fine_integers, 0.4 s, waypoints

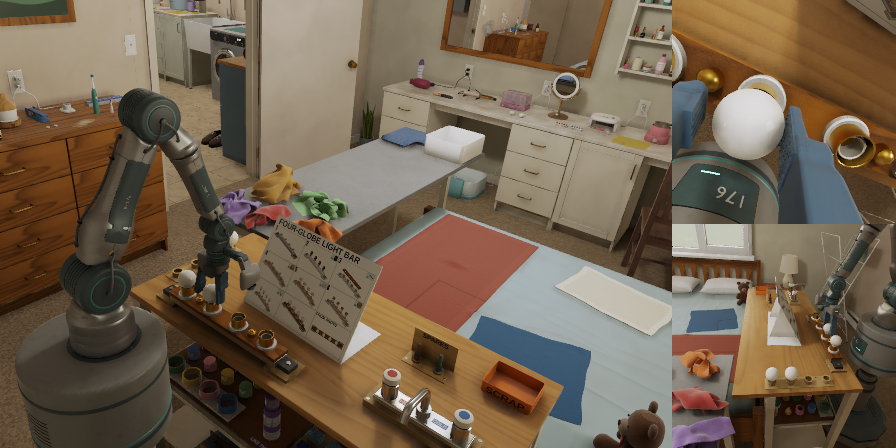R 376 -27 901, 0 0 -100, 15 -99 0, 65. Base. Camera -484 -1060 1863, 72 52 -46, 62 -78 7
37584,-2697,90070,-31305,-2378,-24,6539,0,0,0

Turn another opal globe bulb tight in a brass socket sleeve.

39389,-2056,90049,-28643,-12901,-57,6539,-1,6,2
